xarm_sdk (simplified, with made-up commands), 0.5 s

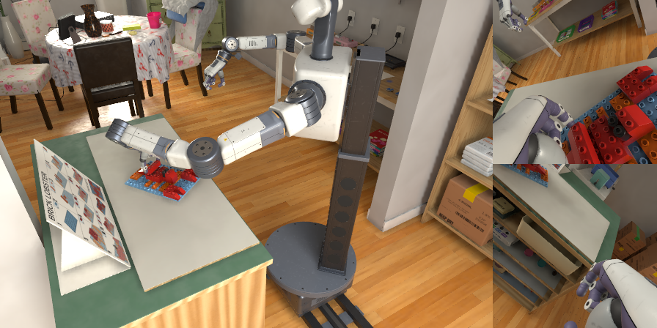R 562 -286 126, 0 0 -100, 64 77 0, 21, tips 17 22 107, 17 72 108, 6 44 74, -10 40 66, -21 39 60. L 602 295 73, 1 -1 -100, 15 99 -1, 39, tips 15 -9 125, 15 -82 125, 6 -45 62, -10 -43 55, -22 -42 51. Base. Camera -60 1284 888, 23 -78 -58, -96 -28 -1
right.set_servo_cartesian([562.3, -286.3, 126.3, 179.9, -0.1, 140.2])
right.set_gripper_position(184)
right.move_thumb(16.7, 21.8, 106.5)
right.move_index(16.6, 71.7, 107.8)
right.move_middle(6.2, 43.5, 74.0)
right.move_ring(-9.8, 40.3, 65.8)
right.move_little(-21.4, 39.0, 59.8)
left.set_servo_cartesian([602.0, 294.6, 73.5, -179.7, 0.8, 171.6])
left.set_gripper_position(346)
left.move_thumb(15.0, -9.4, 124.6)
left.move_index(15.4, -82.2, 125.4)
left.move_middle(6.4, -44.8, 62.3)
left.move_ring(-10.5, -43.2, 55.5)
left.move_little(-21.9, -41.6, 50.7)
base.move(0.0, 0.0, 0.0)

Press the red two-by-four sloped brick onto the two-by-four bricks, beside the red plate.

right.set_gripper_position(189)
right.move_thumb(16.7, 21.1, 106.6)
right.move_index(16.1, 72.1, 107.4)
right.move_middle(6.2, 43.7, 73.8)
right.move_ring(-9.9, 40.5, 65.4)
right.move_little(-21.2, 39.0, 59.8)
left.set_servo_cartesian([599.4, 294.3, 67.7, -180.2, 0.0, 172.1])
left.set_gripper_position(209)
left.move_thumb(16.2, -29.9, 122.4)
left.move_index(16.7, -62.2, 123.2)
left.move_middle(6.4, -44.8, 62.2)
left.move_ring(-10.2, -42.7, 55.6)
left.move_little(-21.4, -41.5, 50.7)
base.move(-0.1, 0.0, 0.0)
